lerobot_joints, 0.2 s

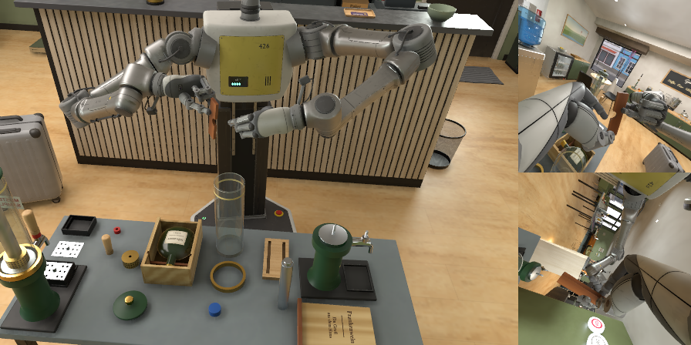R joints 19 62 -4 129 -65 35 70, 486 -153 494, 84 51 -16, -49 86 15, 0, tips 17 39 134, 19 57 136, 7 48 68, -11 46 60. L joints 99 54 -105 109 29 30 128, 514 -83 473, -65 -63 -43, -64 76 -13, 14, tips 15 -29 134, 16 -72 136, 7 -47 80, -11 -43 71. Torso joints 735. Base. Camera 1459 -176 1046, -78 13 -62, 13 99 4
{"right_j1.pos": 18.7, "right_j2.pos": 62.3, "right_j3.pos": -4.3, "right_j4.pos": 129.5, "right_j5.pos": -64.9, "right_j6.pos": 35.2, "right_j7.pos": 70.0, "right_grip.pos": 0, "right_thumb_x.pos": 16.6, "right_thumb_y.pos": 38.8, "right_thumb_z.pos": 134.0, "right_index_x.pos": 19.0, "right_index_y.pos": 56.7, "right_index_z.pos": 136.1, "right_middle_x.pos": 7.1, "right_middle_y.pos": 48.2, "right_middle_z.pos": 67.8, "right_ring_x.pos": -10.8, "right_ring_y.pos": 46.3, "right_ring_z.pos": 60.1, "left_j1.pos": 99.1, "left_j2.pos": 53.7, "left_j3.pos": -105.3, "left_j4.pos": 108.8, "left_j5.pos": 28.8, "left_j6.pos": 29.8, "left_j7.pos": 128.4, "left_grip.pos": 14, "left_thumb_x.pos": 15.0, "left_thumb_y.pos": -29.1, "left_thumb_z.pos": 133.9, "left_index_x.pos": 16.4, "left_index_y.pos": -72.5, "left_index_z.pos": 135.8, "left_middle_x.pos": 7.1, "left_middle_y.pos": -46.6, "left_middle_z.pos": 79.8, "left_ring_x.pos": -10.7, "left_ring_y.pos": -43.3, "left_ring_z.pos": 71.1, "t1.pos": 734.6, "forward.pos": 0.0, "left.pos": 0.0, "turn_left.pos": 0.0}

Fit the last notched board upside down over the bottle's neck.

{"right_j1.pos": 12.6, "right_j2.pos": 63.8, "right_j3.pos": -2.1, "right_j4.pos": 129.4, "right_j5.pos": -65.0, "right_j6.pos": 30.6, "right_j7.pos": 74.8, "right_grip.pos": 0, "right_thumb_x.pos": 18.8, "right_thumb_y.pos": 59.5, "right_thumb_z.pos": 125.8, "right_index_x.pos": 21.6, "right_index_y.pos": 34.6, "right_index_z.pos": 126.1, "right_middle_x.pos": 7.1, "right_middle_y.pos": 48.0, "right_middle_z.pos": 67.8, "right_ring_x.pos": -10.7, "right_ring_y.pos": 46.3, "right_ring_z.pos": 60.0, "left_j1.pos": 99.3, "left_j2.pos": 53.8, "left_j3.pos": -105.6, "left_j4.pos": 108.4, "left_j5.pos": 28.7, "left_j6.pos": 30.4, "left_j7.pos": 128.6, "left_grip.pos": 14, "left_thumb_x.pos": 14.7, "left_thumb_y.pos": -29.2, "left_thumb_z.pos": 133.9, "left_index_x.pos": 16.2, "left_index_y.pos": -72.0, "left_index_z.pos": 135.7, "left_middle_x.pos": 7.0, "left_middle_y.pos": -46.7, "left_middle_z.pos": 80.2, "left_ring_x.pos": -10.7, "left_ring_y.pos": -43.3, "left_ring_z.pos": 71.2, "t1.pos": 734.6, "forward.pos": -0.2, "left.pos": -0.1, "turn_left.pos": 0.0}
